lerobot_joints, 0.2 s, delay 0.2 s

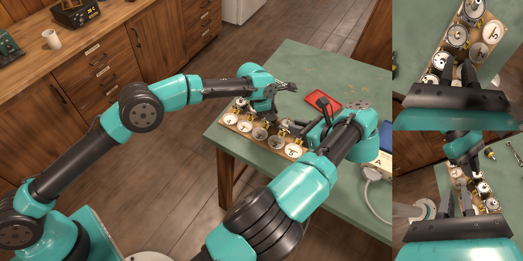R joints -1 59 42 42 82 83, 805 -131 1026, 0 88 -47, 100 0 0, 18. L joints -18 66 48 -2 51 141, 853 -10 947, 26 -38 -89, -82 -57 0, 20. Camera 293 -331 1692, 33 50 -80, 75 -65 -9
{"right_j1.pos": -0.5, "right_j2.pos": 59.0, "right_j3.pos": 41.7, "right_j4.pos": 42.2, "right_j5.pos": 81.6, "right_j6.pos": 83.0, "right_grip.pos": 19, "left_j1.pos": -17.7, "left_j2.pos": 65.7, "left_j3.pos": 47.7, "left_j4.pos": -2.1, "left_j5.pos": 51.4, "left_j6.pos": 141.0, "left_grip.pos": 21}

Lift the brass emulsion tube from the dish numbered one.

{"right_j1.pos": -3.2, "right_j2.pos": 59.5, "right_j3.pos": 42.8, "right_j4.pos": 42.6, "right_j5.pos": 78.8, "right_j6.pos": 83.9, "right_grip.pos": 19, "left_j1.pos": -13.9, "left_j2.pos": 61.5, "left_j3.pos": 53.1, "left_j4.pos": 6.5, "left_j5.pos": 56.3, "left_j6.pos": 116.6, "left_grip.pos": 26}
